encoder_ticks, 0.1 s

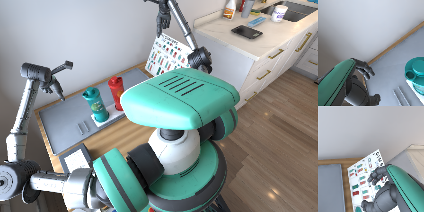R joints 112 37 -44 56 46 -113 44, 630 -371 354, -6 24 -97, 75 -63 -21, 46, tips 15 16 124, 23 77 125, 6 77 125, -10 40 66, -21 39 59. L joints 104 54 -59 100 70 -93 40, 581 237 271, 0 -1 -100, -100 0 0, 44, tips 15 -17 124, 24 -77 125, 6 -76 125, -10 -40 66, -22 -39 60. Torso joints 167. Base. Camera -116 193 786, 53 -39 -75, -61 -79 -2
3324,2465,1551,2680,2567,765,2554,46,15,16,124,23,77,125,6,77,125,-10,40,66,-21,39,59,3227,2658,1376,3183,2844,985,2503,44,15,-17,124,24,-77,125,6,-76,125,-10,-40,66,-22,-39,60,167,0,0,2048

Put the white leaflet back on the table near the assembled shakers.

3323,2484,1551,2658,2521,740,2660,46,15,16,124,23,77,125,6,77,125,-10,40,66,-21,40,59,3224,2664,1377,3183,2844,988,2497,44,15,-17,124,24,-76,125,6,-77,125,-10,-40,66,-21,-39,60,167,0,0,2048
